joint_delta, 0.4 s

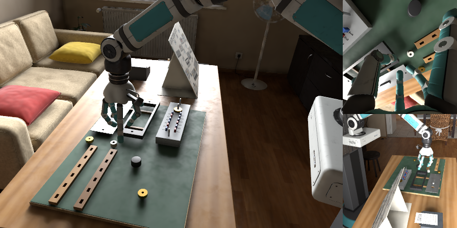R joints -1 53 74 0 53 -11, 710 14 96, -1 -1 -100, 98 21 -1, 33, tips 0 -25 146, 112 -36 130, 14 19 146, -15 20 146, -110 -35 132. Torso joints 738. Base. Camera 300 638 591, 30 -79 -53, -92 -38 5

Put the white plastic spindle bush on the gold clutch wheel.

R473568441505489499503t500499500i501500500m502502500r499502500l497499496
